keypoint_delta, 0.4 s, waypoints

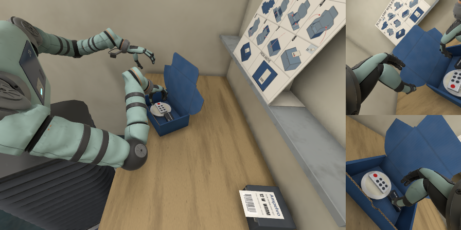R -57 473 608, 7 99 8, 78 -11 61, 47, tips 13 10 105, 18 69 106, 3 70 105. L -121 360 762, 44 90 1, -90 44 -2, 56, tips 13 -6 104, 17 -74 105, 3 -74 105. Base. Camera 1405, 2 68 73, 100 -3 0

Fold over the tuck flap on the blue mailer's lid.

R477495406533501520503488527t500505500i500497500m500498500 L541435451516494510490503528t500492500i500507500m500506500 B500500500
